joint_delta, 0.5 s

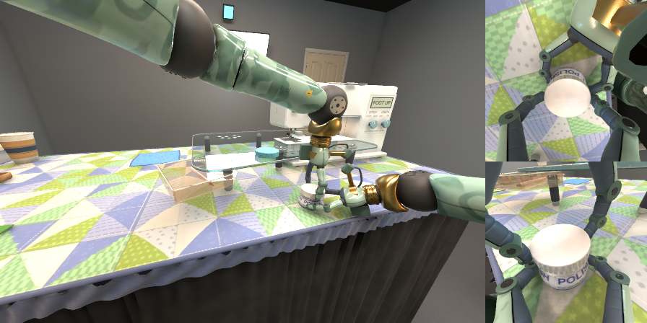R joints 59 14 -78 47 140 -54 -8, 463 64 13, -3 93 -37, 100 4 0, 40, tips 0 -29 96, 0 22 95. L joints 91 20 -109 74 -86 71 -101, 461 65 40, 1 0 -100, -90 -44 0, 45, tips 0 30 95, 0 -26 96. Torso joints 492. Camera 113 46 213, 82 46 -33, 49 -87 0

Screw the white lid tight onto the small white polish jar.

R498497501492500498494485t500543473i500453460 L511497481501517492934515t500506501i500491502 T501
